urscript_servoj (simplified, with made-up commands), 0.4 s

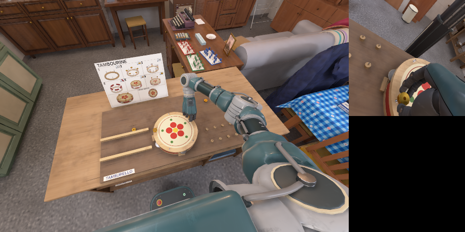R joints 53 30 -64 55 80 -108 -148, 498 -229 97, 0 0 -100, -98 19 0, 17, tips 15 30 124, 24 62 126, 6 62 125, -10 43 56, -22 42 51. Torso joints 856. Base. Camera 122 -23 763, 52 -14 -84, -27 -96 0
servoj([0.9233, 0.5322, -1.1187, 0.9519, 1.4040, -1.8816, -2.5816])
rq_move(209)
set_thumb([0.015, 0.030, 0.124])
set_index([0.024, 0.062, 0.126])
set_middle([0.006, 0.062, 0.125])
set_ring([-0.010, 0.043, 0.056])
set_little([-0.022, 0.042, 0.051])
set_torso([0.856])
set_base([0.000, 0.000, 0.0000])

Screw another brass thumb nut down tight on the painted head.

servoj([0.9255, 0.5208, -1.1429, 0.9179, 1.4100, -1.8575, -2.6010])
rq_move(247)
set_thumb([0.016, 0.038, 0.122])
set_index([0.023, 0.057, 0.124])
set_middle([0.006, 0.059, 0.124])
set_little([-0.021, 0.042, 0.051])
set_base([0.000, 0.000, 0.0001])
